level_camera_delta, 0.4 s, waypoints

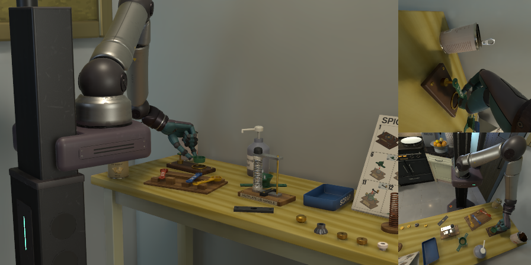R -24 456 1937, 52 77 -37, 65 -8 75, 3, tips 15 32 124, 16 57 126, 6 44 65, -10 43 57, -22 41 52. Base. Camera 1281, 0 19 98, 100 0 0

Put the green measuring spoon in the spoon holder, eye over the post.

R500509500500500500497t500508498i501493497m500500500r500500500l501500501 B500500500
